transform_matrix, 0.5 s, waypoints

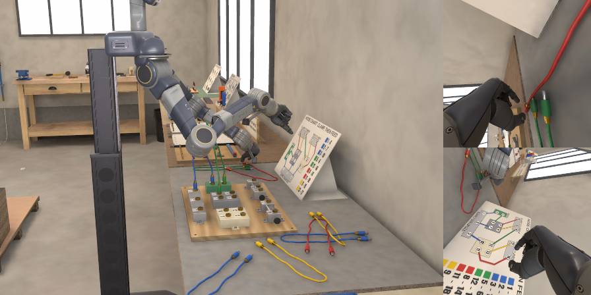R 614 -95 1109, 71 -4 -71, 14 99 8, 14, tips 15 27 124, 15 67 125, 6 43 74, -10 40 66, -21 39 59. L 515 297 884, -26 66 -70, -90 -43 -8, 14, tips 15 -27 124, 15 -67 125, 6 -43 74, -10 -40 66, -22 -39 59. Base. Camera 71 -1952 1524, 14 96 -25, 99 -14 -1
right matrix: -0.694 0.140 0.706 0.614 0.154 0.987 -0.045 -0.095 -0.703 0.077 -0.707 1.109; gripper: 0.014; thumb: 0.015 0.027 0.124; index: 0.015 0.067 0.125; middle: 0.006 0.043 0.074; ring: -0.010 0.040 0.066; little: -0.021 0.039 0.059
left matrix: 0.357 -0.898 -0.257 0.515 -0.611 -0.433 0.663 0.297 -0.706 -0.079 -0.703 0.884; gripper: 0.014; thumb: 0.015 -0.027 0.124; index: 0.015 -0.067 0.125; middle: 0.006 -0.043 0.074; ring: -0.010 -0.040 0.066; little: -0.022 -0.039 0.059
base: 0.000 0.000 0.000

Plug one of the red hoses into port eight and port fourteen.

right matrix: -0.694 0.140 0.706 0.613 0.154 0.987 -0.045 -0.096 -0.703 0.078 -0.707 1.110; thumb: 0.015 0.026 0.124; middle: 0.006 0.044 0.073
left matrix: 0.353 -0.900 -0.254 0.514 -0.613 -0.428 0.664 0.297 -0.706 -0.079 -0.703 0.856; gripper: 0.000; thumb: 0.015 -0.034 0.124; index: 0.016 -0.058 0.126
